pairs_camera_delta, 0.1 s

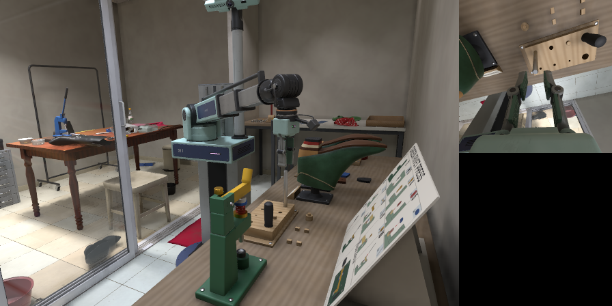R 177 24 929, 3 97 22, -68 18 -71, 28. Base. Camera 420, -3 -98 -22

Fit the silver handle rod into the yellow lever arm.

position x=-1 y=+6 z=+2 rotation rx=-0.5 ry=+0.0 rz=+0.2 | base forward=+0 left=+0 turn_left=+0.0
